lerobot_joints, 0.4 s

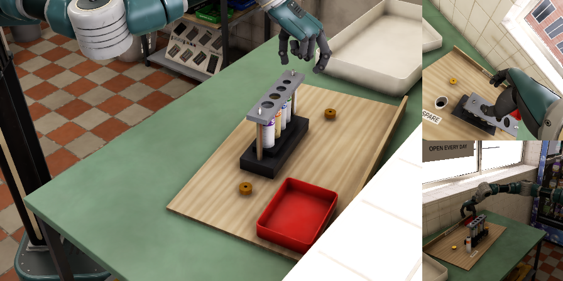R joints 89 43 -83 76 55 -79 62, 701 -272 208, -1 -1 -100, 88 -48 -1, 57, tips 15 11 125, 24 83 126, 7 83 125, -10 40 66, -21 39 59. Torso joints 695. Base. Camera 530 -1219 748, -3 79 -61, 100 -1 -5
{"j1.pos": 88.9, "j2.pos": 43.3, "j3.pos": -82.6, "j4.pos": 76.0, "j5.pos": 54.9, "j6.pos": -78.9, "j7.pos": 62.3, "grip.pos": 59, "thumb_x.pos": 14.7, "thumb_y.pos": 11.1, "thumb_z.pos": 124.8, "index_x.pos": 23.8, "index_y.pos": 82.8, "index_z.pos": 125.6, "middle_x.pos": 6.6, "middle_y.pos": 82.6, "middle_z.pos": 125.4, "ring_x.pos": -9.6, "ring_y.pos": 40.3, "ring_z.pos": 65.5, "little_x.pos": -21.2, "little_y.pos": 39.3, "little_z.pos": 59.5, "t1.pos": 694.7, "forward.pos": 0.0, "left.pos": 0.0, "turn_left.pos": 0.0}

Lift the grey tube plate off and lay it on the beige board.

{"j1.pos": 86.6, "j2.pos": 53.9, "j3.pos": -81.5, "j4.pos": 88.0, "j5.pos": 54.3, "j6.pos": -80.0, "j7.pos": 65.2, "grip.pos": 59, "thumb_x.pos": 14.8, "thumb_y.pos": 11.2, "thumb_z.pos": 124.8, "index_x.pos": 23.7, "index_y.pos": 82.3, "index_z.pos": 125.5, "middle_x.pos": 6.5, "middle_y.pos": 82.4, "middle_z.pos": 125.3, "ring_x.pos": -9.6, "ring_y.pos": 40.2, "ring_z.pos": 64.9, "little_x.pos": -20.6, "little_y.pos": 38.8, "little_z.pos": 59.5, "t1.pos": 694.9, "forward.pos": 0.0, "left.pos": 0.0, "turn_left.pos": 0.0}
